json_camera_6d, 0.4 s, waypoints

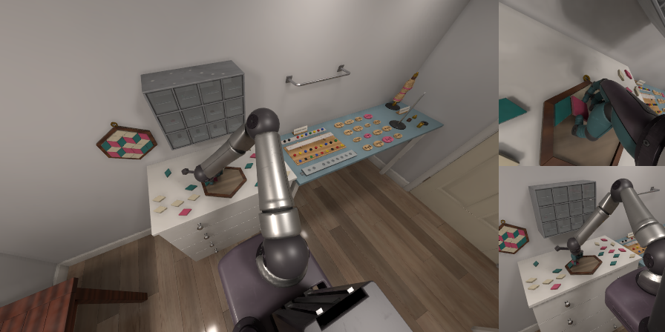R -198 72 937, 0 63 78, 10 -77 63, 17, tips 17 24 107, 18 68 108, 6 44 67, -10 41 60, -21 40 54. Base. Camera 796, 0 -63 -78
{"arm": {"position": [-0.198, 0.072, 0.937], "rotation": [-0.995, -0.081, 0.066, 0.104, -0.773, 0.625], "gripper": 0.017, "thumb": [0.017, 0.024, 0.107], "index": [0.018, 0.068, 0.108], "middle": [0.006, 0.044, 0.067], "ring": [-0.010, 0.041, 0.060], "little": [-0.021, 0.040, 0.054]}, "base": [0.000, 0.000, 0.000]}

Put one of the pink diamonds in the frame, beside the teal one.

{"arm": {"position": [-0.200, 0.074, 0.942], "rotation": [-0.994, -0.087, 0.072, 0.113, -0.772, 0.625], "gripper": 0.019, "thumb": [0.017, 0.022, 0.107], "index": [0.017, 0.070, 0.108], "middle": [0.006, 0.044, 0.067], "ring": [-0.010, 0.041, 0.059], "little": [-0.021, 0.040, 0.054]}, "base": [0.000, 0.000, 0.000]}
